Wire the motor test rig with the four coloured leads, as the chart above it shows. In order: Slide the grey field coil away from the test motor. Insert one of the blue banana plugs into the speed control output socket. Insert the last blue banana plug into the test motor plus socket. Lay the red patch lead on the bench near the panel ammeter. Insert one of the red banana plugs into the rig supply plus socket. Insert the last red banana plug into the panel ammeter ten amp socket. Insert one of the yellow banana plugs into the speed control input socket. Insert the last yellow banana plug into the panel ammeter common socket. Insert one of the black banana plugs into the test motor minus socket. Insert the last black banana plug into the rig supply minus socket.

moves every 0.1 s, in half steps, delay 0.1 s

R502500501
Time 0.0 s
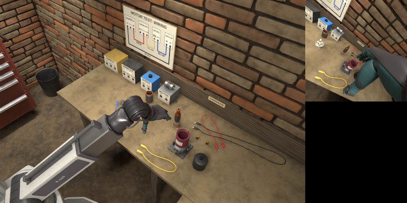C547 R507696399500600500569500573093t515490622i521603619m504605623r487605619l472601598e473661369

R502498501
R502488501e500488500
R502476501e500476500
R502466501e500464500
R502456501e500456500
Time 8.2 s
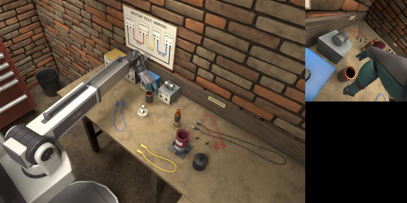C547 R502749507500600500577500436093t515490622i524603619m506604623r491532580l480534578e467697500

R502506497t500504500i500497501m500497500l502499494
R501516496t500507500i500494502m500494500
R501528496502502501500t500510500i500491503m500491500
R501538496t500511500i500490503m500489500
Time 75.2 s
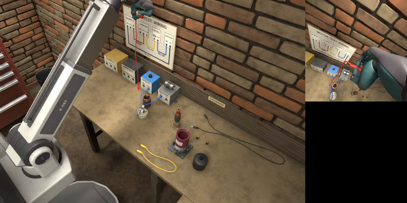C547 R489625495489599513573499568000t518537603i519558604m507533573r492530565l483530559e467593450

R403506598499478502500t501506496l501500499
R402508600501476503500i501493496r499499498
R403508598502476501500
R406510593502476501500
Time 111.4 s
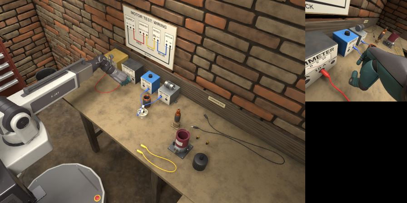C547 R462755527513595529591500459007t517529604i518567605m506536587r491531578l482532571e415706503

R559476402496462502500
R561476399496460499500
R562476390496460499500
R561478384496460499500
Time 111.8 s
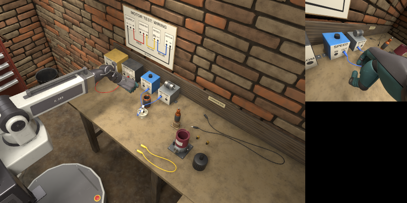C547 R474750506503596529599501487007t517529604i518567605m506536587r491531578l482532571e426701477

R556482381496462499500
R554490374494460498500
R549502373494460498500
R545514370494460498500
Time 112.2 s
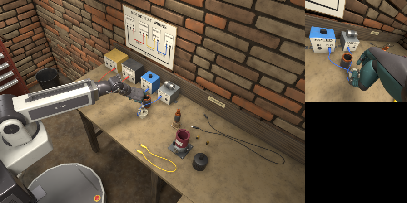C547 R485747480495597526599500516007t517529604i518567605m506536587r491531578l482532571e438697450

R536524369494460498500
R525532366497460498500
R518534366497460498500
R514534368494460498500
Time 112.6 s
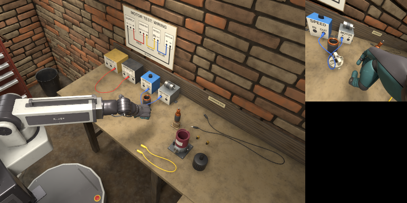C547 R492752451490597522590500544007t517529604i518567605m506536587r491531578l482532571e448701424

R512532374494458498500
R508534376494458498500
R504534383495460497500
R503534395495464497500
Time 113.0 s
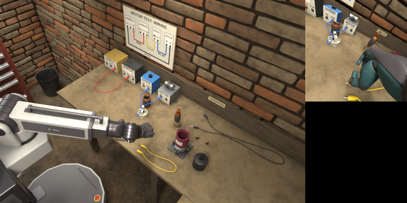C547 R494759424487598515573499568007t517529604i518567605m506536587r491531578l482532571e457706399

R504534417496468499500
R504532442496476499500
R506524467496484499500
R505514486497492500500
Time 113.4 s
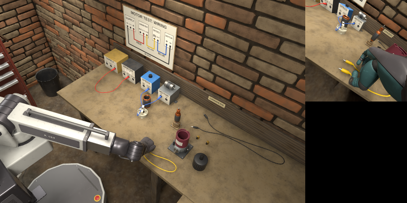C547 R495766407486598511558499582007t517529604i518567605m506536587r491531578l482532571e464712382

R502506497
hold
hold
hold
R502500501
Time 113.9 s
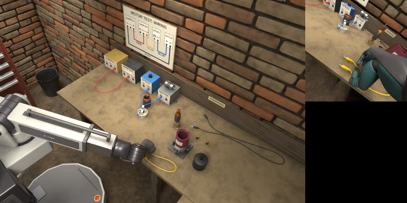C547 R495767406486598510556500583007t517529604i518567605m506536587r491531578l482532571e466713380

hold
R500500503
hold
R502502504
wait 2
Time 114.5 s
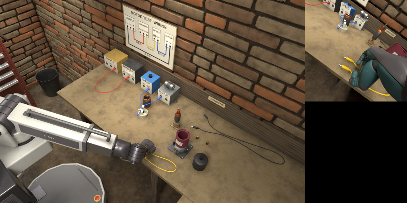C547 R495767406486598510556500583007t517529604i518567605m506536587r491531578l482532571e466713380

R491512509500496500500
R482524515500494500500
R480538518500494500500
R483544517
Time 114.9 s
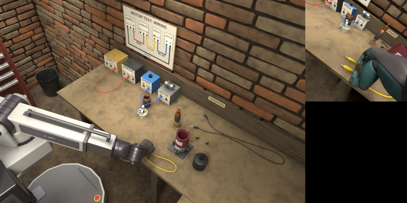C547 R493770407485598510554500584007t517529604i518567605m506536587r491531578l482532571e465716381

R486538512500498500500
R493526507
R498514503
hold
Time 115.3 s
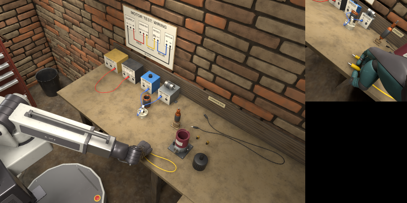C547 R490778409485598510553499585007t517529604i518567605m506536587r491531578l482532571e462722383

hold
R502504504t500503500i500497500
Rt500505501i500496500
Ri500496500
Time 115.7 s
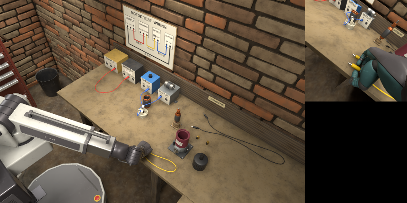C547 R490778410486598510553499585005t517530603i518565605m506536587r491531578l482532571e463722383

R500506503i500496500
Rt500502500i501495499
Ri501495499
R502506501t500502501i500495499
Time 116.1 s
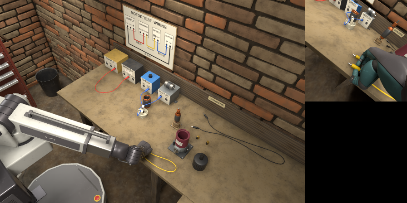C547 R490778410485598510553500585000t517534603i519560604m506536587r491531578l482532571e463722383

R502504501t500499501i500499500
R500494500t500502500i500498499m500500499r500499498l501500499
R502482501500502500500t501504498i501496497m500498496r500499496l502499496
R509462504500506500500t501506497i501494496
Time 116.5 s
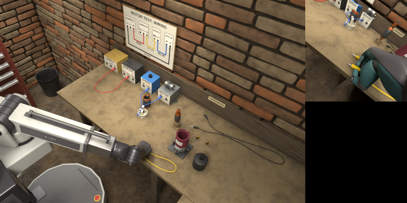C547 R490777410485598510553500585000t517535604i519558604m506536586r491531578l482532570e463722383

R515448513500512500500m500498496r500499496l502499496
R519436535500522500500t500506497i502492496m500498496r500499496l502499496
R520432563500532500500m500498496r500499496l501499496
R515432594501544498500m500499496r500499496l501499496
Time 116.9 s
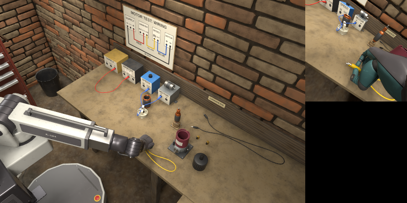C547 R494766415487598511563500578000t518537603i520557603m506533581r492530573l484530564e462713387

R510436615501550498500m500499496r500499496l501500497
R505438628501554498500t500506496m500499496r500499496l501500497
R504440634502556497500m500499496r500499496
R496444641502556497500m500499496r500499496l500501498
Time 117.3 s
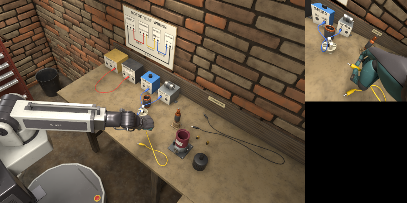C547 R495752439492599515587500550000t518537604i521557604m507532576r492529569l484530560e454702408

R488454646502556497500
R477478640502554497500t501506496i500493496m500500497r500500496l500501499
R468502636502556497500
R460528631501556498500
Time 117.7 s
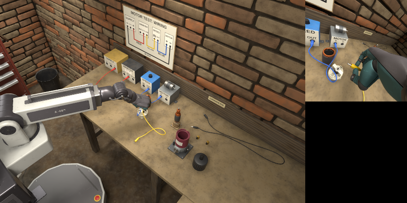C547 R492744469500599517599498511000t518537604i520557604m507531572r492528566l483531557e444695439

R457546624501556498500m500501498r500500497
R456554618501556498500
R458556612501554498500
R464558604500552497500
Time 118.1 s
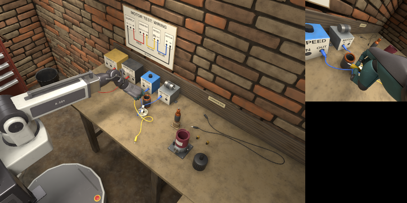C547 R482754495509598515596496471000t518537604i520557604m507532570r492528565l483531557e434702471

R472556593498550499500
R482552575500542500500
R494544557502532501500
R505530535502518501500
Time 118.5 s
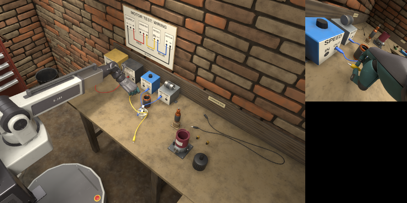C547 R477766513515598511581494441000t518537604i520557604m507532570r492528565l483531557e431713499

R510518521500508500500
R509508509t501505496i501494497r500501498
Rt500503497i500496498
R503500500500500503500t500502498i500497499m500500502r500501499l500500502
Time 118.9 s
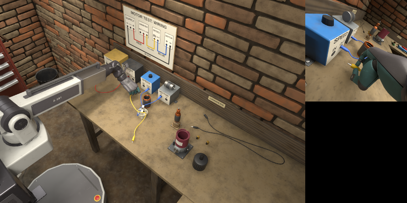C547 R478769517516598510577494436000t518537604i520558604m507532570r492528564l483531557e433717507

R501500498m500500503r499501500l500500503
Rm500501504r499501501
Rl501500503
hold
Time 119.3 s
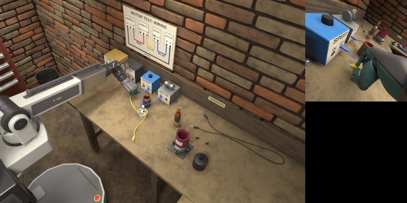C547 R478769517515598510577495436000t518537604i519559605m507533573r492529566l483531559e433717507

R507500505500502500500
R514500515
R523498526501504498500
R531498536501506498500
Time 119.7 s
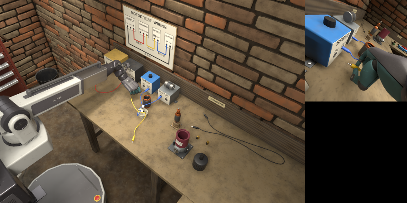C547 R480769519515598510576495435000t518537604i519558605m507533574r492530567l483531559e434717508

R532498535m500500501r500500499l501500502
R525498527500502500500
R514500515501502498500
hold
